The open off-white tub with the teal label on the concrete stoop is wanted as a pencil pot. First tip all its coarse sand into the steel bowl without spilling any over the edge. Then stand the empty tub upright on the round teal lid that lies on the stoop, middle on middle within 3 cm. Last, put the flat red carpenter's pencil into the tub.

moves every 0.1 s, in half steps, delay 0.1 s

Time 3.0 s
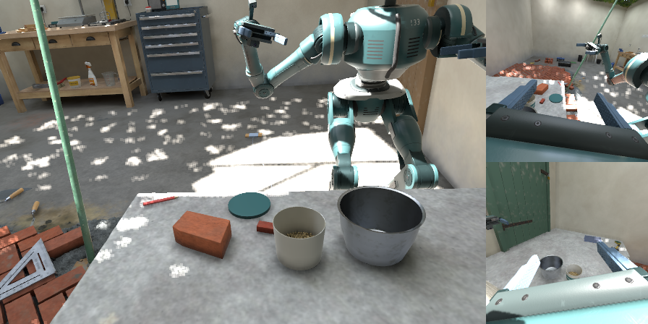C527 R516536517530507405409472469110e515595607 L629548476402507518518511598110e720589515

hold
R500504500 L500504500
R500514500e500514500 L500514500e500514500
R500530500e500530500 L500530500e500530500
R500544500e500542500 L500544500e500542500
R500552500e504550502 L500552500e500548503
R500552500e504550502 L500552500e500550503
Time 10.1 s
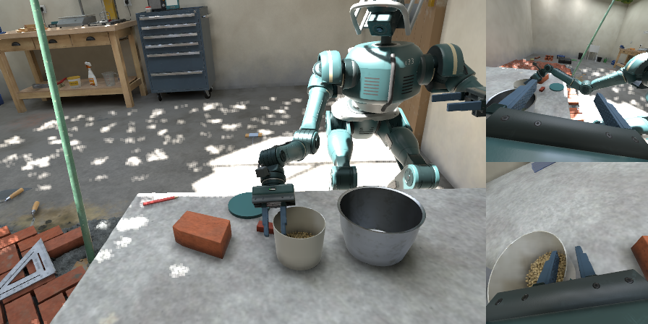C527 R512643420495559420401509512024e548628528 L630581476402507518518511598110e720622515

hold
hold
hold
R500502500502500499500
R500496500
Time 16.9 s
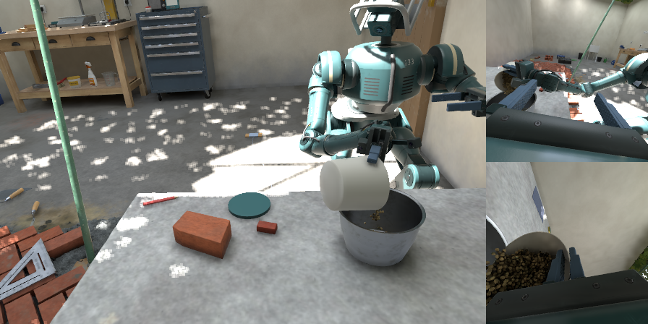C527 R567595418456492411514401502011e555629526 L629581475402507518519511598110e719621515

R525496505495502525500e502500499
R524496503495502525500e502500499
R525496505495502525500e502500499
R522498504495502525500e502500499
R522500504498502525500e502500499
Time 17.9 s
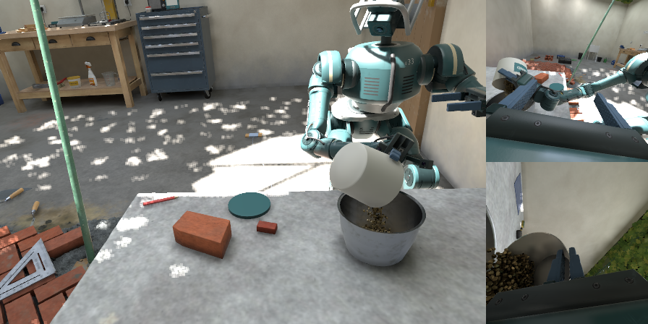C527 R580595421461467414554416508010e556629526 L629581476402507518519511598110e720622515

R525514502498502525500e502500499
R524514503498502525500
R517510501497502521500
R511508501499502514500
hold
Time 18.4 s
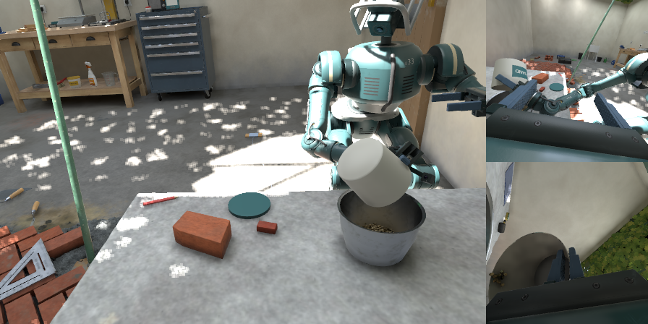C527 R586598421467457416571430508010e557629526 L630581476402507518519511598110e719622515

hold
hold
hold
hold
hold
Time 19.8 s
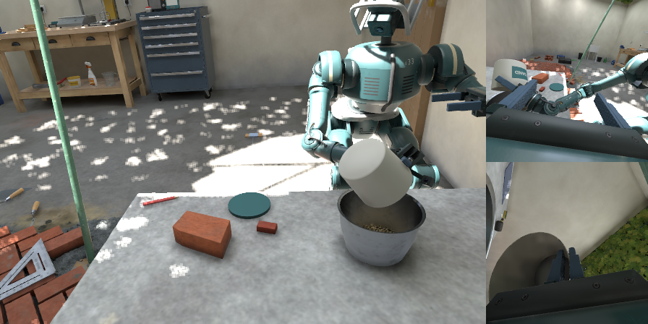C527 R586598421468457416572431508010e557629526 L630581476402507518519511598110e719622515

R482488507501504480500
R474484512503508473500
R462484517502510466500
R455484521503510463500
R449488523501510462500e497506505
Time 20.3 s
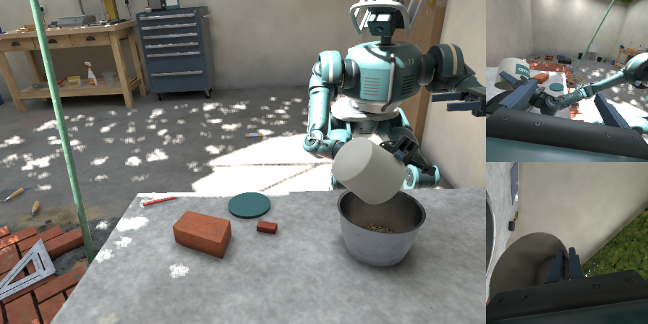C527 R579595424454467417554416503010e558631527 L630581476402507518519511598110e719622515

R447490525501510462500e497506505
R443494528499510462500e497508508
R441496530499510462500e495510510
R437500531499510462500e494510511
R435502532499510462500e494510511
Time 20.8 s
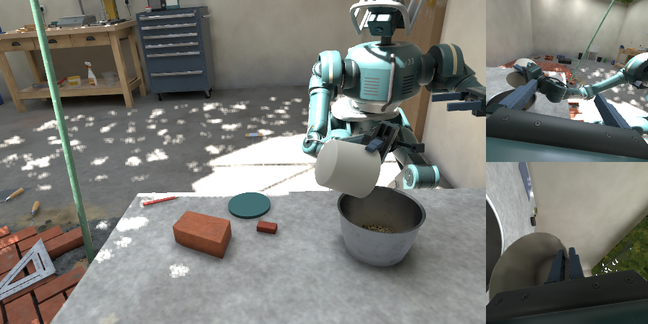C527 R565593431439487422523403499010e557633529 L630581476402507518519511598110e719622515

R434504533496510461500e492510512
R431508536496510461500e491510513
R431512536496510461500e489512515
R429512537496510461500e491512513
R429516537496512461500e490512516
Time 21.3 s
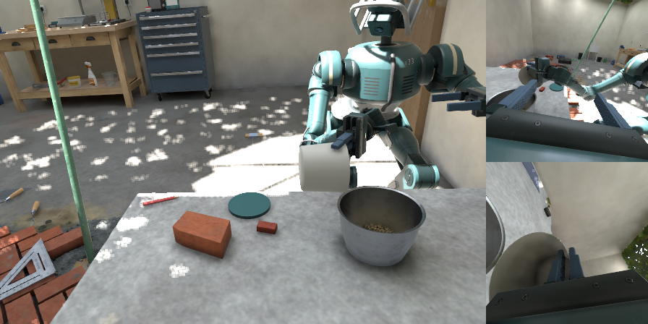C527 R547595440432508427487401502010e554636533 L630581476402507518519511598110e719622515

R431516539494510463500e490510516
R429520540493510461500e489512520
R428522542491510463500e489514520
R428524542491510463500e490514519
R430526542491510463500e490514519
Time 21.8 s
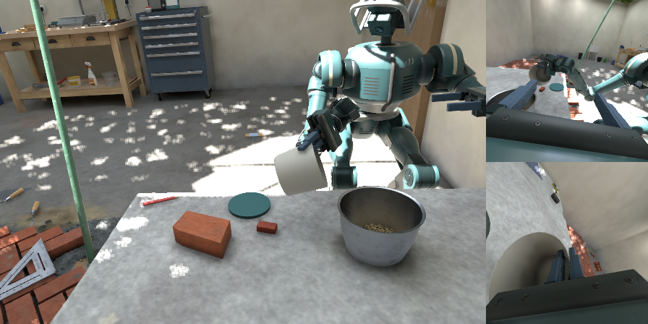C527 R528600450432527432455411510010e552640538 L630581476402507518519511598110e719622515

R429528543491510463500e491512521
R429530543490510464500e491512521
R432534543490510464500e493514522
R433536545489512462500e494512521
R434536543487510464500e506512516
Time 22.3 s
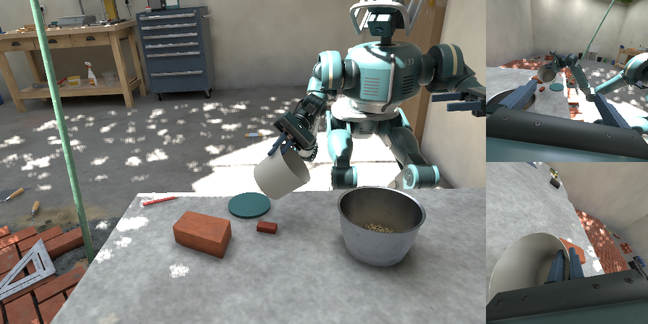C527 R510609461438544435429433522010e550643544 L630581476402507518519511598110e719622515

R434540543487510464500e524512506
R439544542488510465500e524510503
R440544541488510465500e509508508
R442546543486510465500e499508511
R443548541484510463500e496506511
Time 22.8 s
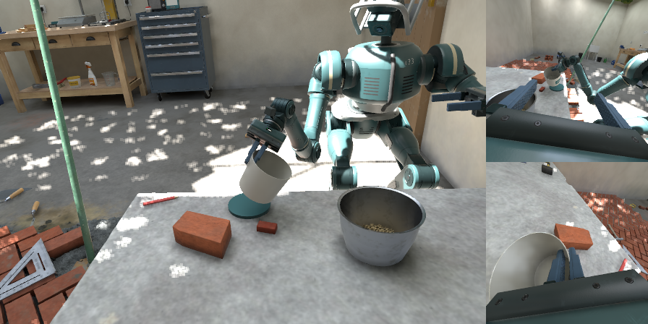C527 R494620472449556434414462535010e553646546 L629581476402507518519511598110e719622515

R449548539486510465500
R450550538484510466500
R459548533484510469500
R467544526486508472500
R479530518490506479500
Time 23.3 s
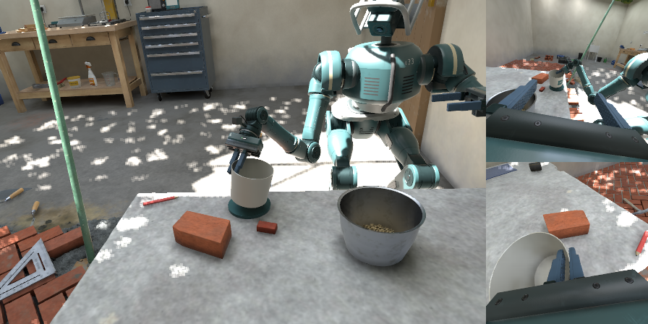C527 R481632482461560430411495545010e553647548 L630581476402507518519511598110e719622515

R486520512494504487500
R495508504496502493500
hold
hold
R500500500
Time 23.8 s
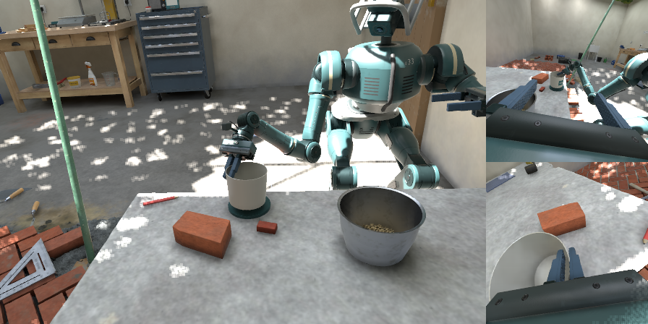C527 R479636484465560428412505547010e553647548 L629581476402507518519511598110e719622515

hold
R500504503503500500500
R500510506506500498500
R501512507507500496500
R501512504
R501510502
R500512500
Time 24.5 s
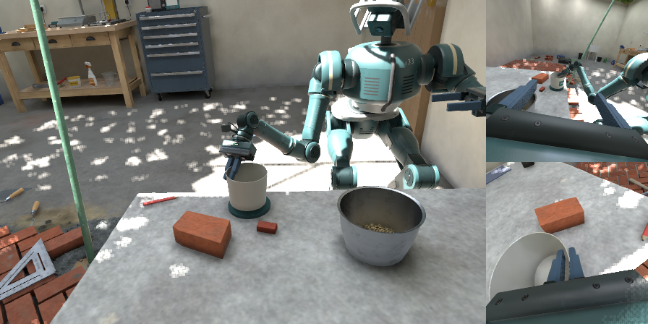C527 R479639485466563431412505548010e553648548 L630581476402507518519511598110e719622515

R500512500
R500512500
R500498500
R502498499
hold
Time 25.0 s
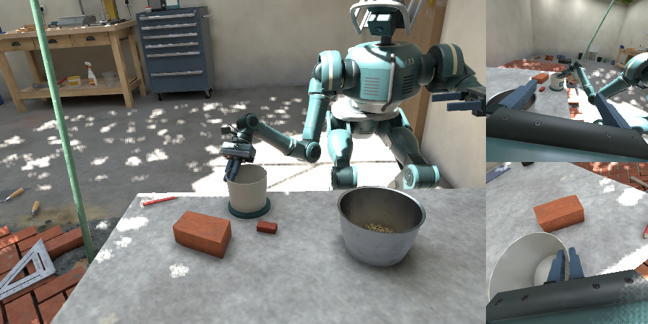C527 R479640485466563431412505548010e553648548 L629581476402507518519511598110e719622515

hold
hold
hold
R500500500500500500522
hold
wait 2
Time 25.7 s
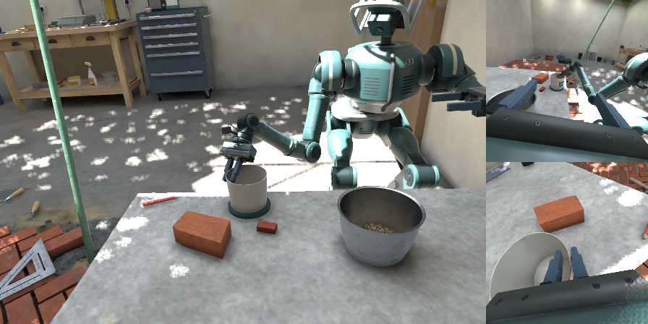C527 R479640485466563431412505548026e553648549 L630581476402507518519511598110e719622515

hold
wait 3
R502490506
R506476513
R512452526
R513440536500502500500
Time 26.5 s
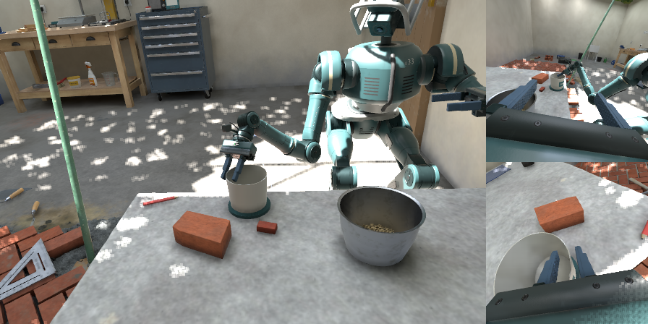C527 R480636487466563430412505548032e553647548 L630581476402507518519511598110e719622515

R486444539498514501500
R451464535500528503503e494478468
R419492528500536503500e505470454
R401514523500538503500e503468455
R388530520500538503500e496468461
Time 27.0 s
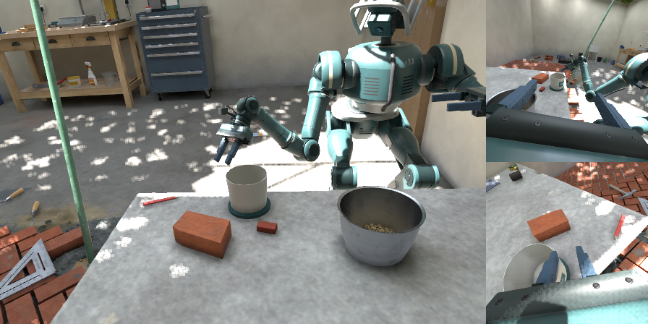C527 R469627495452562438423504564035e551641540 L630581476402507518519511598110e719621515

R387538519500538506500e487468469
R390544516500536506500e485468473
R394550515500534506500e481464474
R397558512500534506500e477456470
R403566510501532504500e474450470
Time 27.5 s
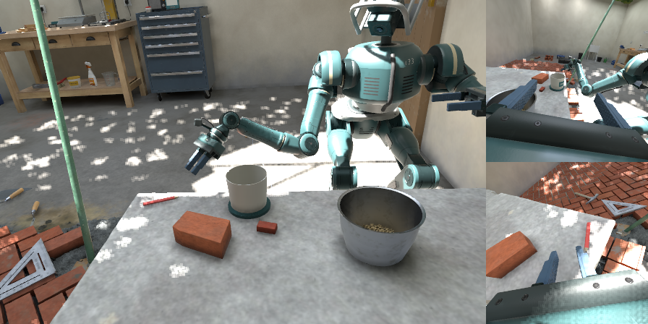C527 R441638499433560456446502584035e546631532 L630581476402507518518511598110e720621515

R420570506501528504500e474450473
R437566504500524503500e473456481
R462552499500516503500e481466487
R480536499500510503500e489476491
R493520498e496486493
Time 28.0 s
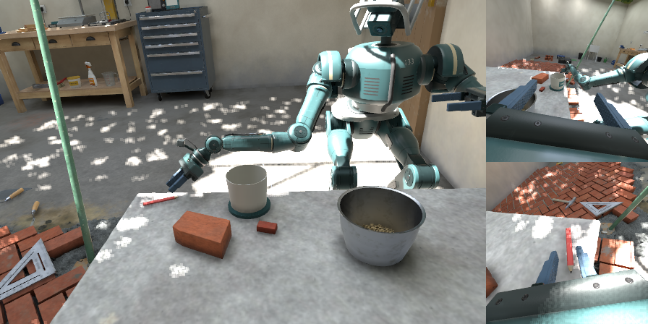C527 R425653500424558471464500593035e540621528 L630581476402507518518511598110e720621515

hold
hold
hold
R499502498
R496506498500502500500
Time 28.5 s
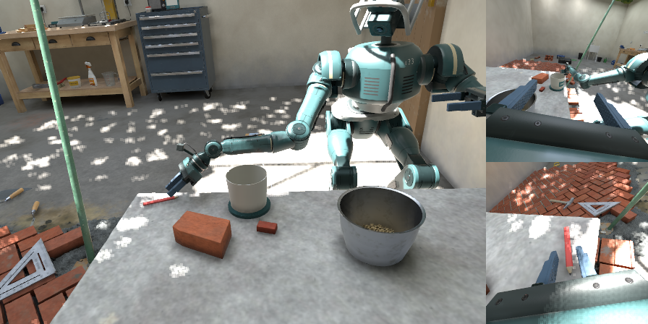C527 R424655500423557472466500594035e540621527 L630581476402507518519511598110e719622515

R493508498
R492508497500502500500e490488498
R493508498500502500500e492486497
R495510497e490490498
R493510498500502500500e490492501
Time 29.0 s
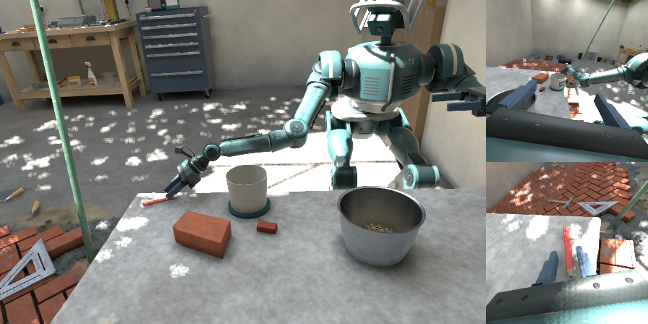C527 R422657499423557473467500594035e538618527 L630581476402507518519511598110e719622515

R495510497e489492499
R496510498e494492500
R499512498
R500512500
R500512500e499496498
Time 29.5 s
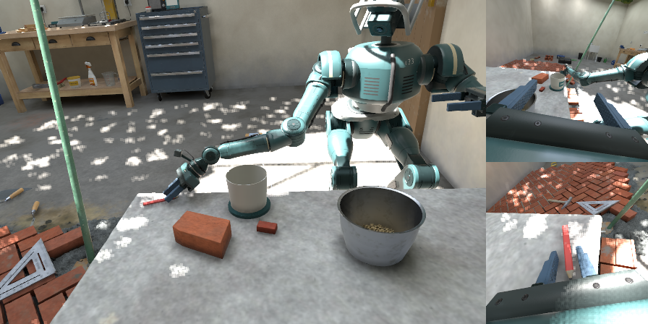C527 R421660499422557474468500595035e536617528 L630581476402507518519511598110e719622515

R500512500e497492497
R500514500
R500502500e501504502
hold
hold
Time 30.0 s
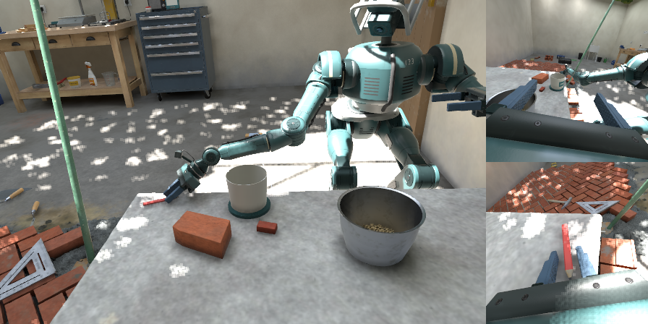C527 R421660499422557474468500595035e536617527 L630581476402507518519511598110e719622515

hold
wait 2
R500502500500500500465
hold
hold
R502502496499500498500
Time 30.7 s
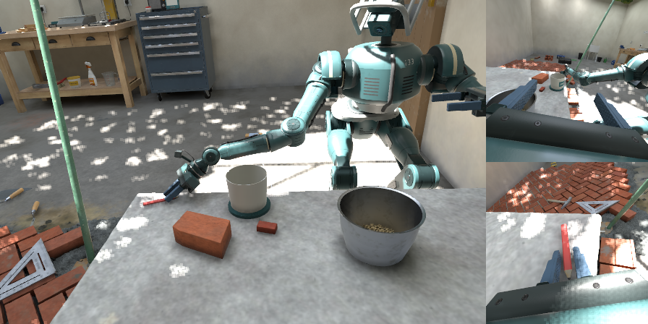C527 R421660499422557474468500595020e536617527 L630581476402507518519511598110e719622515

hold
hold
R500496500
R500484500
R500468500e503472485
R500454500e504460478
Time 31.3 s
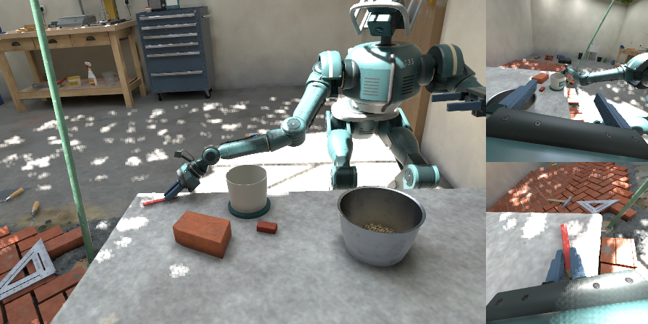C527 R421658499423557474468500595013e537614526 L629581476402507518519511598110e719622515

R498454501e503466482
R500464503e504480489
R500478500e503490495
R500490500
hold
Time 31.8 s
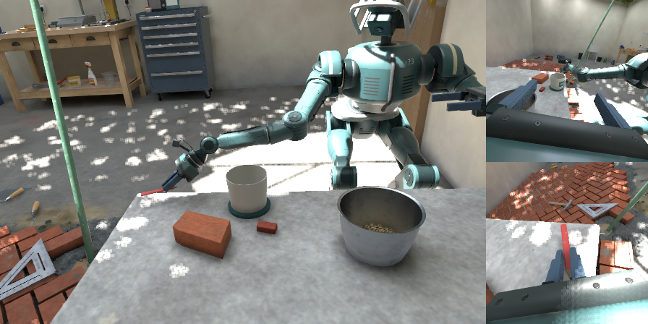C527 R421649499422557474468501595013e538609523 L630581476402507518519511598110e719622515

hold
R500500500
R504496499502498499500
R511488498502496499500
R530476495500488500500
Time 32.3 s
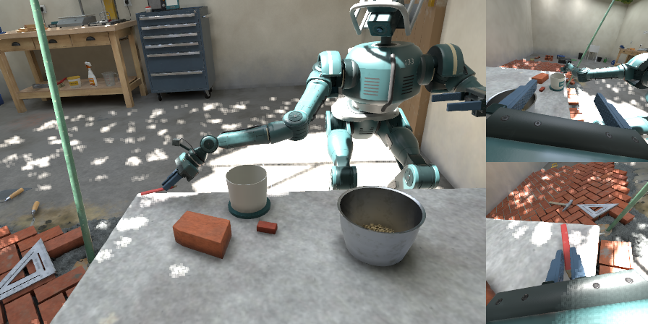C527 R422648499423558473467500594013e538609522 L630581476402507518519511598110e719622515

R549462492500480500500
R569454488500472500500
R583452486500466500500
R593456485500462500500
R598458484500462500500e556510486
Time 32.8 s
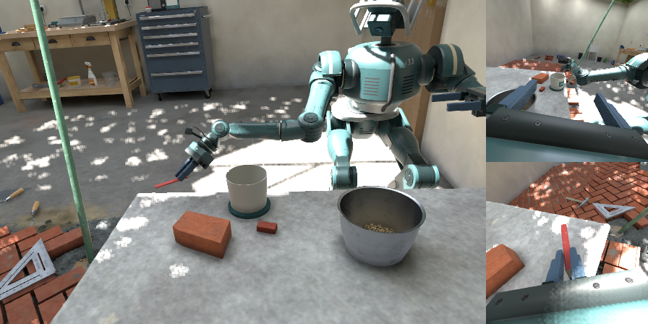C527 R441637496432558454444500583013e552609516 L629581476402507518519511598110e719622515

R599464483500462500500
R600468485500460500500
R604472486500460500500
R607476486500462500500
R609478485502462499500
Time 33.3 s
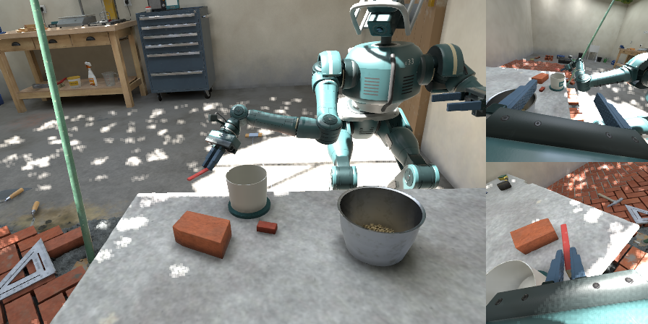C527 R464629493449557436422500562013e563611514 L630581476402507518519511598110e719622515

R613482487502462499500
R609488488502464499500
R600494490500470497500
R580498492500478497500
R553502494500486500500
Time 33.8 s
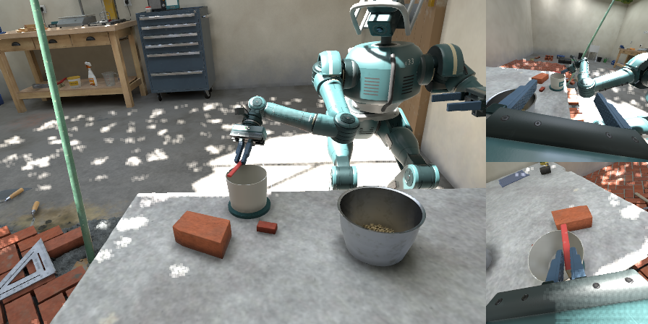C527 R493625490471558424406500535013e579611513 L630581476402507518519511598110e719622515

R530504495500492500500
R511502498
hold
hold
R500500500506500498500
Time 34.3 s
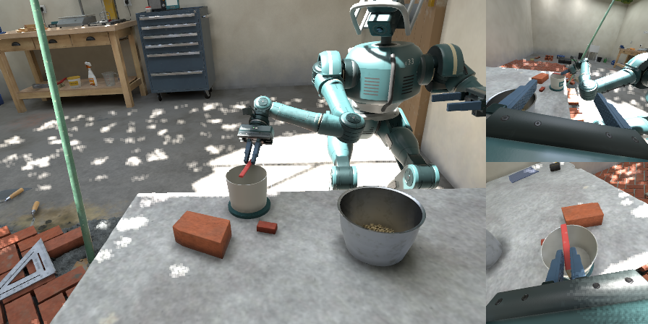C527 R497626489474558423405500532013e582611513 L630581476402507518519511598110e719622515

R500502500510500496500
R499504498518500493500
R500506497526500491500
R500506497533500490500
R499508496536500487500e479496497
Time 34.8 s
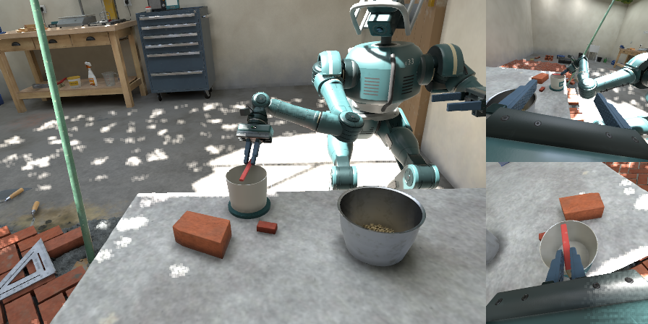C527 R497627489478573435405500532013e579609513 L630581476402507518519511598110e719622515

R498514494536500487500
R498518494536500487500
R498518494535500488500
R498520494535500488500
R498524491535500488500e478484496
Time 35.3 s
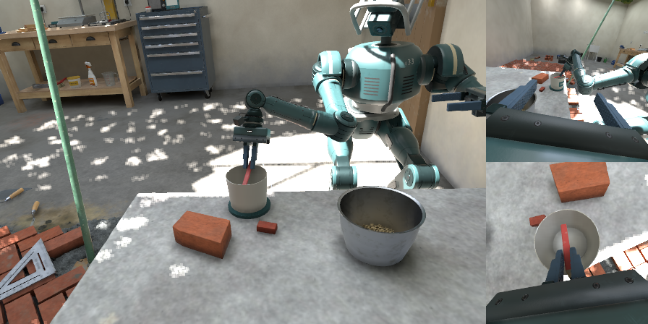C527 R496631488487592462405500532013e573608512 L630581476402507518518511598110e719622515

R498526491534500487500e481474493
R498524491532500488500e479466491
R498524491529500491500e481470493
R496522490525500492500e479480497
R498520491522500492500
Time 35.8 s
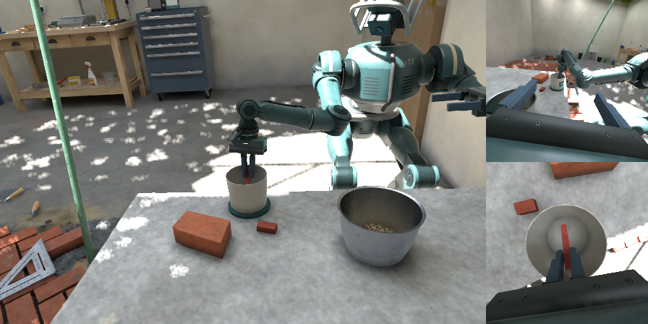C527 R496637485496599489405500532013e567602511 L630581476402507518518511598110e720622515

R498516494518500493500
R499510496513500497512
R499506498
hold
hold
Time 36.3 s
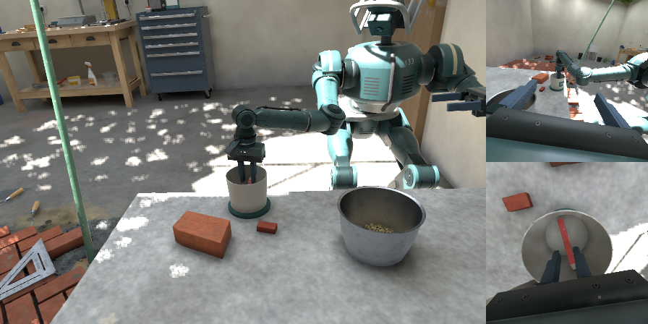C527 R495640484499600499405500532025e564601511 L630581476402507518518511598110e720621515

hold
hold
R502488499
R502472499e499474493
R500446500e500444487
R500426500497500500512e502428487
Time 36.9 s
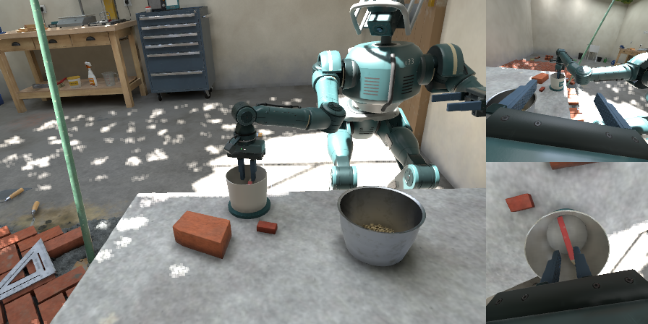C527 R495634484499600499405500532025e564596510 L629581476402507518519511598110e719622515

R502418499490500504500e512428490
R503424500480500507517e528432492
R504442502471500509500e534454494
R506458500467500510507e537474497
R507472502465500512500e538486499
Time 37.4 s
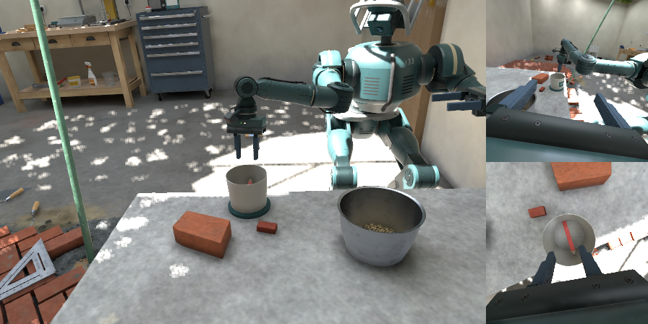C527 R496617484494598480405500532052e571582508 L629581476402507518519511598110e719621515

R508474503464500513506
R508476506464500513500
R509474508464500513508
R513476512464500513500
R516478515465500512509
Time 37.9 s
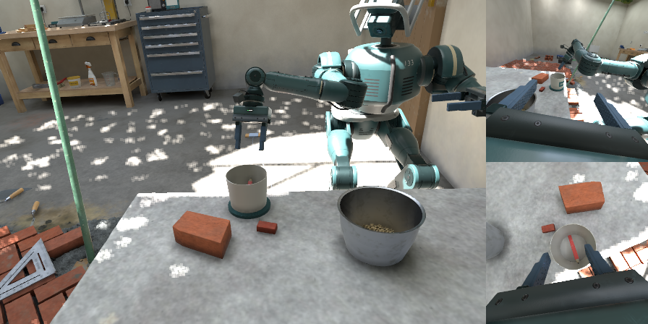C527 R499611486483584449405500532066e581580508 L630581476402507518519511598110e719622514

R521478521468500512500
R524478527472500511505
R522484526481500506500
R518492521491500502500
R510496512
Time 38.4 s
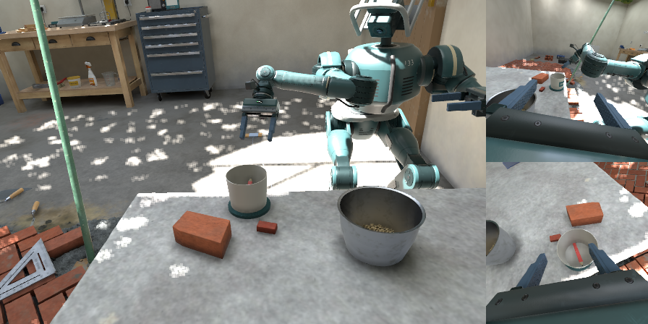C527 R504606492477570432405500532080e587578509 L629581476402507518519511598110e719622514

R505498503500500500500
hold
hold
R500504500 L500504500
hold
hold
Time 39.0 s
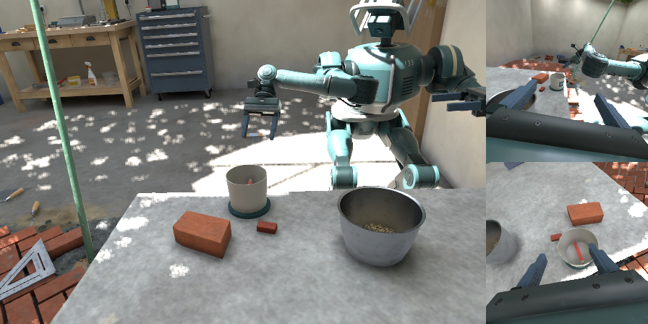C527 R505606493477570432405500532080e588579509 L630581476402507518519511598110e719622514

hold
hold
hold
hold
hold
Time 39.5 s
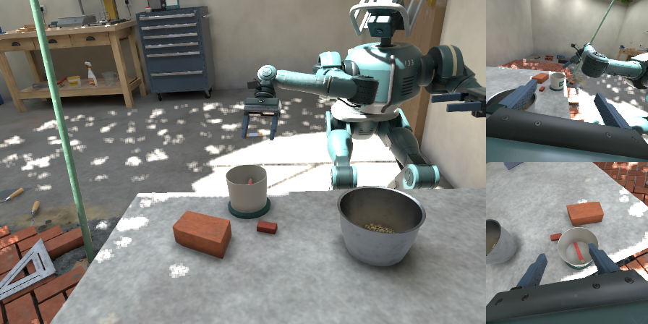C527 R505606493477570432405500532080e588579509 L630581476402507518519511598110e719622514

hold
hold
hold
hold
hold
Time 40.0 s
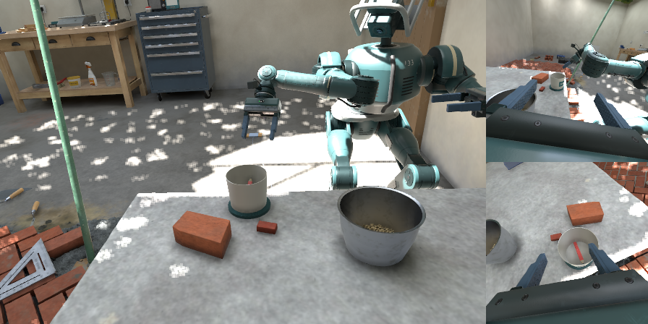C527 R505606493477570432405500532080e588579509 L630581476402507518519511598110e719622514

done
